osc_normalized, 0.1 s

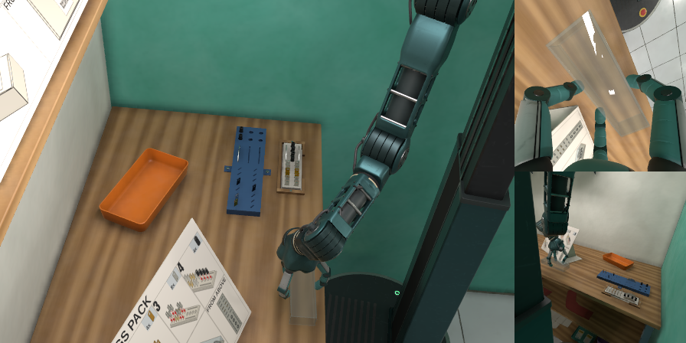R 273 308 79, 0 0 -100, -61 79 0, 64, tips 0 -36 150, 45 26 152, -28 16 150. Base. Camera 266 1198 1292, 9 -71 -70, -98 -19 6

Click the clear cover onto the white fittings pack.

[0.015, -0.074, 0.012, -0.002, 0.007, -0.006, 0.34, 0.000, 0.000, 0.000, 0.000, 0.000, 0.000, 0.000, 0.000, 0.000, 0.000, 0.000, 0.000]
